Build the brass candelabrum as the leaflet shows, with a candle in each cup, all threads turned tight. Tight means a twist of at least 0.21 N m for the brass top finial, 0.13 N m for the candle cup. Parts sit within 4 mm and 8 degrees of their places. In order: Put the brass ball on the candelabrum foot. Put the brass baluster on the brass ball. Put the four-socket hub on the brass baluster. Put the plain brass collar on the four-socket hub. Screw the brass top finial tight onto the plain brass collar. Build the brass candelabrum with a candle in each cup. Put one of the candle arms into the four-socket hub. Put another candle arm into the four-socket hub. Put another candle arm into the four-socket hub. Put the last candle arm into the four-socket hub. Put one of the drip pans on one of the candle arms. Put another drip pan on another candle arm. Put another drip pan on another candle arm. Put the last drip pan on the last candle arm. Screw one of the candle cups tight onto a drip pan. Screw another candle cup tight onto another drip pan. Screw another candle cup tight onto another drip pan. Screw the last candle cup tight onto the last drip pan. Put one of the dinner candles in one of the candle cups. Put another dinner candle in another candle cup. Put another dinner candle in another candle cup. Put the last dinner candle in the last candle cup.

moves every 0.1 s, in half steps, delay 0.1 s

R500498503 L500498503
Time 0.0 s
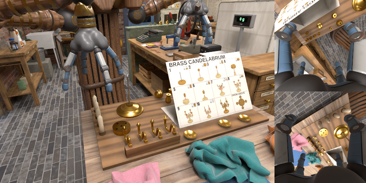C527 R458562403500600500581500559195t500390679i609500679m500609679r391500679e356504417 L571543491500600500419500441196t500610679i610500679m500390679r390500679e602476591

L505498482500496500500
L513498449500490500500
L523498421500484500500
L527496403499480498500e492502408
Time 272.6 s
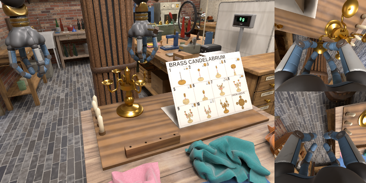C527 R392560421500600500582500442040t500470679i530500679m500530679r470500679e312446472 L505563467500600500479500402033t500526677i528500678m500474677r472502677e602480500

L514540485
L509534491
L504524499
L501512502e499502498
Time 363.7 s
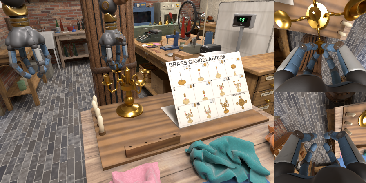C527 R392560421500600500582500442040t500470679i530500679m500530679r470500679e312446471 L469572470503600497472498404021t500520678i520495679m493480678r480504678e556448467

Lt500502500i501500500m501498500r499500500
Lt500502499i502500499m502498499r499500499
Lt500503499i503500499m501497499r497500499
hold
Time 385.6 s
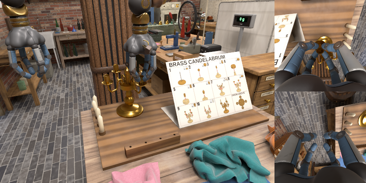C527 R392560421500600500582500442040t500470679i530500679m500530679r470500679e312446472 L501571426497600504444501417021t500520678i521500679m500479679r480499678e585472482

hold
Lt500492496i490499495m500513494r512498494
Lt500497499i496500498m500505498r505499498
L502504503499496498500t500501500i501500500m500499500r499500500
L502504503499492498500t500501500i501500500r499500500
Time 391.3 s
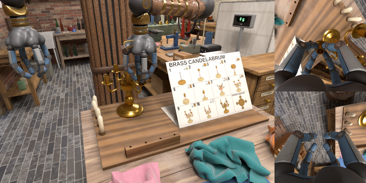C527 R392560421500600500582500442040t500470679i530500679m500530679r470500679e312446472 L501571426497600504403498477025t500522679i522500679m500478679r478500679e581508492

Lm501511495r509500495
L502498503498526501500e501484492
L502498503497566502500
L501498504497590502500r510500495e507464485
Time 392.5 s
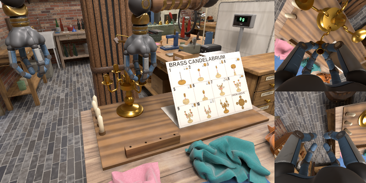C527 R393560421500600500582500442040t500470679i530500679m500530679r470500679e312446472 L501571426497600503475496597022t500521679i520500679m500480679r479500678e585493488

L502498503498594504500e498476490
L502498503498594504500
L502498503498594504500e498476490
L502498503498594504500
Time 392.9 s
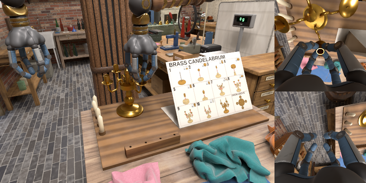C527 R392560421500600500582500442040t500470679i530500679m500530679r470500679e312446472 L501572427498600504546498589022t500521679i520500679m500480679r479500678e586488487

L502498503497594502500
L502498503497592502500e496480491
L504498502498592504500
L504498502498594504500e493482490
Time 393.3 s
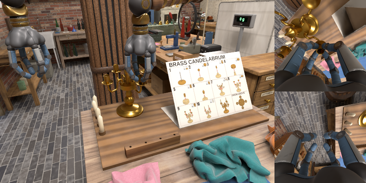C527 R392560421500600500582500442040t500470679i530500679m500530679r470500679e312446472 L501572427498600504593501537022t500521679i520500679m500480679r479500678e586484485

L503498500498594504500
L503498500497594502500e494482492
L503498500497594502500
L503496500497594502500e494484492
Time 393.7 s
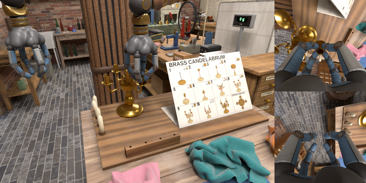C527 R392560421500600500582500442040t500470679i530500679m500530679r470500679e312446472 L501572426498600504594504467022t500521679i520500679m500480679r479500678e586480484

L503498500498592504500
L503498500498592504500e497488495
L504496502496594505500
L503496500495594503500e495484493
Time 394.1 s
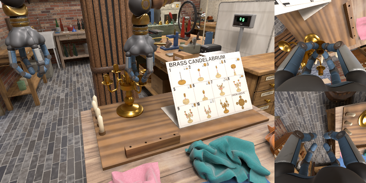C527 R392560421500600500582500442040t500470679i530500679m500530679r470500679e312446472 L501572426498600504550505413022t500521679i520499679m500479679r479500678e585477483

L503498500497594502500
L503498500497594502500i486501493m502515492e493490493
L503496500498594504500
L501496502498590504500e493490493
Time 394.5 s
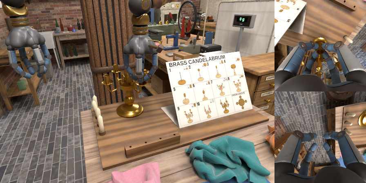C527 R392560421500600500582500442040t500470679i530500679m500530679r470500679e312446472 L501572426498600504480503402022t500521679i520499679m500479679r479500678e585474482

L501496502497560502500
L501496502498524501500
hold
L503498500
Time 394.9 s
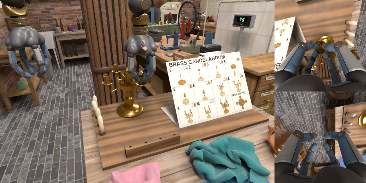C527 R393560421500600500582500442040t500470679i530500679m500530679r470500679e312446472 L501572426498600504439501421022t500521679i520500679m500479679r479500678e585472482

Lt500492496i488500494m501513493r512500494
Lt500496499i495500498m500506498r505500498
Lt500501500i501500500m500499500r499500500
L502498503500496500500t500501500i501500500m500499500r499500500
L502498503500494500500t500502499i502500499m500498499r499500499
L502498503500486500500t500502499i502500499m500498499r498500499
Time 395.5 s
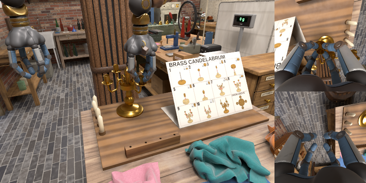C527 R392560421500600500582500442040t500470679i530500679m500530679r470500679e312446472 L501572426497600504440501420026t500522679i522500679m499477679r477499679e585472482

L501498502499474498500t500503500i503500500m501497500r497500500
L500498503500448497500r498500499e496504498
L501498504503422498500r499500500
L501498504502408496500t500501500i502500500e498514501
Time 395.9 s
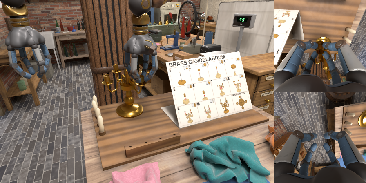C527 R393560421500600500582500442040t500470679i530500679m500530679r470500679e312446472 L501572426498600504467502406031t500525679i524500679m500475679r474499678e585473482

L501500504502404496500m500499500e497510500
L500498503502404496500r500500501
L501498502502404496500
L502500503502406496500e500514503
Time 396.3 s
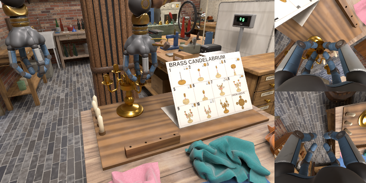C527 R393560421500600500582500442040t500470679i530500679m500530679r470500679e312446472 L501571426498600504538504408032t500526679i526500678m500474679r474499678e585475483

L502500503500406497500
L501498502502404496500e494514499
L501498504503404498500
L501498504502406496500e496516501
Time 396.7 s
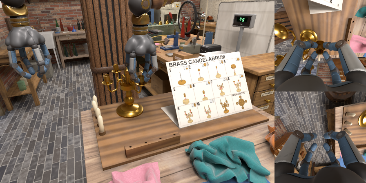C527 R393560421500600500582500442040t500470679i530500679m500530679r470500679e312446472 L501572426498600504590504457033t500526679i526500679m500474679r474499679e585478484

L501500504502406496500
L500498503502404496500e496518501
L502498503502404496500
L501498502502406496500e497518502
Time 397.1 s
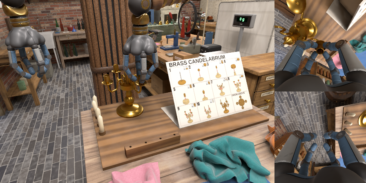C527 R392560421500600500582500442040t500470679i530500679m500530679r470500679e312446472 L501572426498600504596501528033t500526679i526500679m500474679r474499679e585482485

L501500502502406496500
L500500503502406496500e495520503
L501500504500404497500
L502498503500404497500e499520506
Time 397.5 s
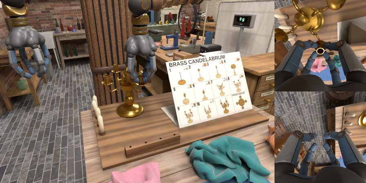C527 R392560421500600500582500442040t500470679i530500679m500530679r470500679e312446472 L501572426498600504554498584033t500526679i526500679m500474679r474499679e585487486

L501498504503406498500
L502498503503406498500e492524503
L502500503502404496500
L500498503502404496500e493524505
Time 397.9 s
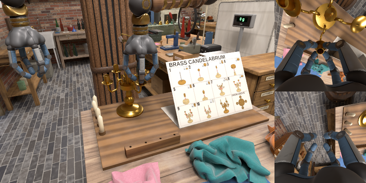C527 R392560421500600500582500442040t500470679i530500679m500530679r470500679e312446472 L501572426497600504484495599033t500526679i526500679m500474679r474499679e585492487

L501498504502406496500
L502498503502406496500e492526506
L502498503502406496500
L501500502500404497500e492526506
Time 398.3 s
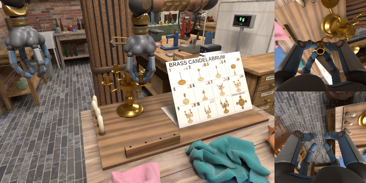C527 R392560421500600500582500442040t500470679i530500679m500530679r470500679e312446472 L501571426497600504422495563033t500526679i526500679m500474679r474499679e584497489

L501500504502404496500
L501498504502406496500
L502498503502410496500e487528506
L502500503500442497500
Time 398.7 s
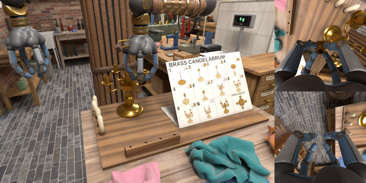C527 R393560421500600500582500442040t500470679i530500679m500530679r470500679e312446472 L501572426497600504400497495033t500526679i526500679m500474679r474499679e582504491

L501500502499478498500
L500500503
hold
Lt500498500i499500500m500503500r502501500
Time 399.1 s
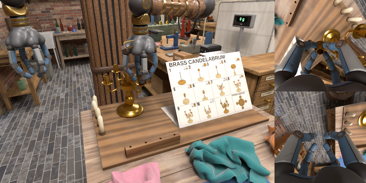C527 R392560421500600500582500442040t500470679i530500679m500530679r470500679e312446472 L501572426497600503403498477033t500526679i526500679m500474679r474499679e582507492

L502498503t500495500i496500500m500505500r505501500
Lm500505500
Lt500495500i496500500m500506500r505500500
Lt500501500i495500500m500501500r501500500
hold
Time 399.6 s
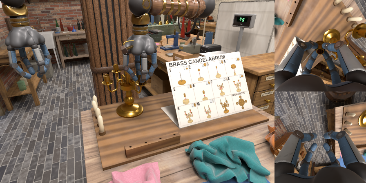C527 R392560421500600500582500442040t500470679i530500679m500530679r470500679e312446472 L501572426497600503403498477025t500522679i523500679m500478680r477500679e582507492

Lt500496498i496500498m500507497r506500497
Lt500491496i491500494m500513494r512500494
L501500504500506500500t500491496i490500494m500513493r513500494
L501498504498538501500
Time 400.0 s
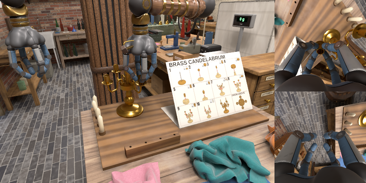C527 R393560421500600500582500442040t500470679i530500679m500530679r470500679e312446472 L501572426497600503402498478023t500521679i521500678m501479679r478500679e582506492

L500498503498576504500e505470487
L501498504498594504500t500492496m500512494r512499494
L502498503498598504500t500491496i489501494m500513493r513499493
L502498503498598504500t500490495i486501493m500516492r515498492e504468488
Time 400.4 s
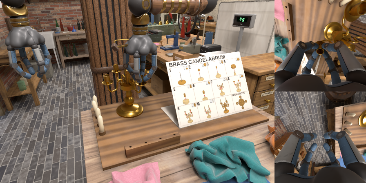C527 R393560421500600500582500442040t500470679i530500679m500530679r470500679e312446472 L501572426497600503406496534022t500521679i521499678m500479679r479501679e583502490

L501498504498598504500m501516492
L501498504498598504500e502472489
L502498503498596504500t500490495i487502493
L502498503498594504500e502470489
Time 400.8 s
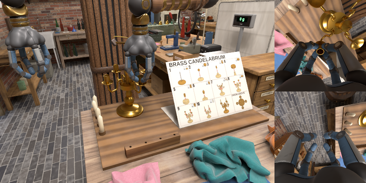C527 R392560421500600500582500442040t500470679i530500679m500530679r470500679e312446472 L501572426498600504454496589022t500521678i520499678m500479679r479501679e585495489

L501498504498594504500
L503498505498594504500
L503498505498594504500e499478491
L502498503498594504500
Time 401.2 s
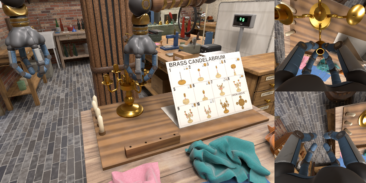C527 R392560421500600500582500442040t500470679i530500679m500530679r470500679e312446472 L501572426497600504524497597022t500521679i520499678m500479679r479501679e585490487

L501498502498594504500e495478489
L502498503497592502500
L502498503497592502500e496480491
L502498503498594504500
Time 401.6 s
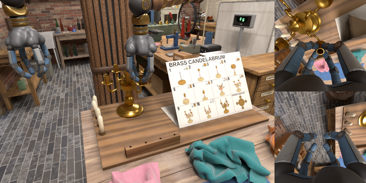C527 R392560421500600500582500442040t500470679i530500679m500530679r470500679e312446472 L501572426498600503582500557022t500521679i520500678m500479679r479501679e586485486

L504498502498594504500e493484490
L504498502498594504500
L502496503497594502500e493482490
L503496500497594502500
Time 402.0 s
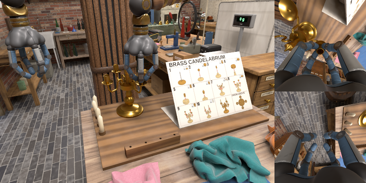C527 R392560421500600500582500442040t500470679i530500679m500530679r470500679e312446472 L501572427497600504599503489022t500521679i521499678m500479679r479501679e586481485

L503498500498594504500i488501494m502516492r515497492e494482492
L503498500498594504500
L503496500497594502500
L503498500497594502500e495484493
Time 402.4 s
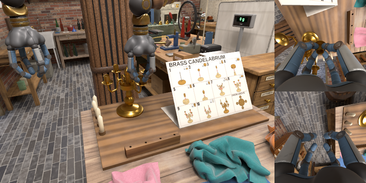C527 R392560421500600500582500442040t500470679i530500679m500530679r470500679e312446472 L501572426497600504567505426022t500520678i521499678m501479679r479500679e586477484

L503498500498594504500
L503498500498592504500
L501498502497592502500e493490493
L501496502497594502500
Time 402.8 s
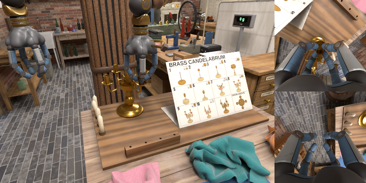C527 R392560421500600500582500442040t500470679i530500679m500530679r470500679e312446472 L501572426497600504502504400022t500520678i521499678m501479679r479499679e585475483

L501496502498594504500e497486495
L503498500498588504500
L504498502497554502500
L502496503498518501500
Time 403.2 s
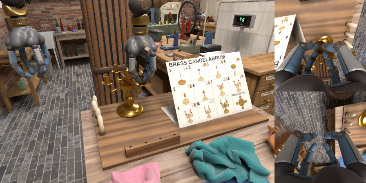C527 R392560421500600500582500442040t500470679i530500679m500530679r470500679e312446472 L501572426498600504440502420022t500520678i521499678m501479679r479499679e584472482

hold
hold
Lt500492496i491501495m501513493r511499494
Lt500497499i497500499m500505498r504500499
L503498500500496500500t500501500i501500500m500499500r499500500
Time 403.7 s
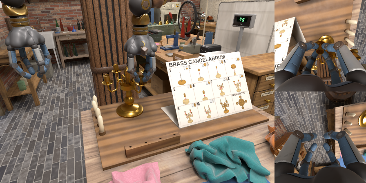C527 R392560421500600500582500442040t500470679i530500679m500530679r470500679e312446472 L501572426497600504438501422022t500520678i521499678m501479679r479500679e585472482

L503498500500492500500t500501500i501500500m500499500r499500500
L502498503499482498500t500502499i502500499m500498499r499500499
L502498503499470498500t500502499i503500499m500498499r498500499e495498496
L500498503502444499500t500504500i504500500m500497500r497500499
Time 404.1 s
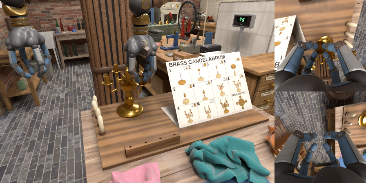C527 R393560421500600500582500442040t500470679i530500679m500530679r470500679e312446472 L501572426498600503446502416027t500522678i522499678m501476680r476499679e585473482

L500498503503418498500t500503500i502500500
L501500504502408496500i501500501m500498500e498514501
L502498503502406496500
L501498504502406496500i501501500e497510500
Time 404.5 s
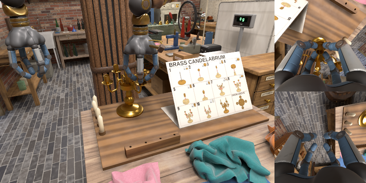C527 R393560421500600500582500442040t500470679i530500679m500530679r470500679e312446472 L501572426498600504504504400033t500526678i525499678m501474679r474499678e585474483

L501500504502406496500i501501500
L500500503502406496500r500501500e494516499
L501498502502406496500t500501501
L501498502502406496500e498510501
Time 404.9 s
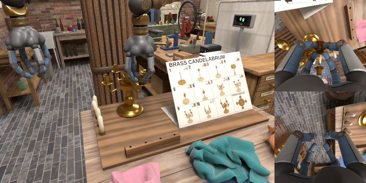C527 R392560421500600500582500442040t500470679i530500679m500530679r470500679e312446472 L501572426498600504569504428033t500526678i526500678m501473679r473500679e585477483

L501498504502406496500
L501498504502406496500m499501500
L501500504502406496500e497520502
L502500503502406496500
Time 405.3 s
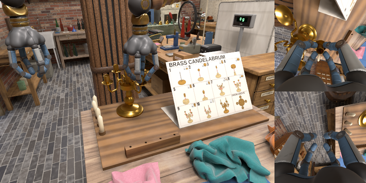C527 R392560421500600500582500442040t500470679i530500679m500530679r470500679e312446472 L501572426498600504600503491034t500527679i526500678m500473679r473500679e585480484

L501498502500406497500e496516501
L501498502500408497500
L502498503502408496500e497518502
L502500503503406498500
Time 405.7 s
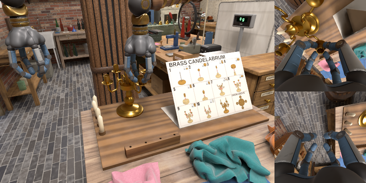C527 R392560421500600500582500442040t500470679i530500679m500530679r470500679e312446472 L501572426498600504581500559033t500527679i526500678m500474679r473500679e585484485

L500498503503406498500e495522503
L501498504502406496500
L501498504502406496500e495520503
L500500503500406497500
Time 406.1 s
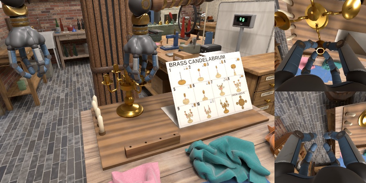C527 R392560421500600500582500442040t500470679i530500679m500530679r470500679e312446472 L501572426498600504522496598033t500527679i526500678m500474679r473500679e585488486

L501498502502406496500e495520503
L502500503502406496500
L502498503502406496500
L501498504502406496500e493528507
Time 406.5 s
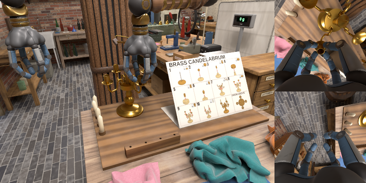C527 R392560421500600500582500442040t500470679i530500679m500530679r470500679e312446472 L501572426498600504452495588033t500527679i526500678m500474679r473500679e585493488

L501500504500406497500
L502500503502404496500e492526506
L502500503500424497500
L501498502499464498500
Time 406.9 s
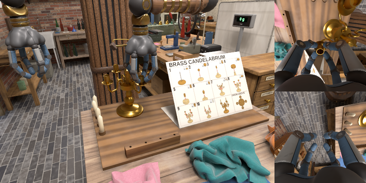C527 R393560421500600500582500442040t500470679i530500679m500530679r470500679e312446472 L501572426497600504406496535033t500527679i526500678m500474679r473500679e584500490

hold
hold
hold
Lt500494500i496500501m500506500r504500501
hold
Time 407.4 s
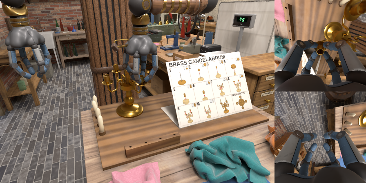C527 R392560421500600500582500442040t500470679i530500679m500530679r470500679e312446472 L501572426497600503404497527033t500527679i526500678m500474679r473500679e583501490

Lt500494499i495500500m500506499r505500500
Lt500494499i494500499m500502499r506500499
Lt500499499i494500499r504500499
Li497500499r501500499
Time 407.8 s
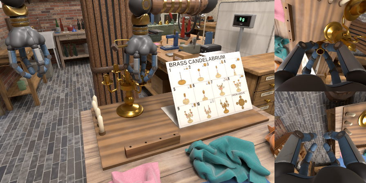C527 R393560421500600500582500442040t500470679i530500679m500530679r470500679e312446472 L501572426497600503404497527024t500521680i521500679m500478680r477500680e583501490

Lt500495497i493500496m500510495r509500495
Lt500489495i487500492m500517492r516500492
hold
Lm500515493
L502496503500522500500r514500493
L502498503500562503500e502474489
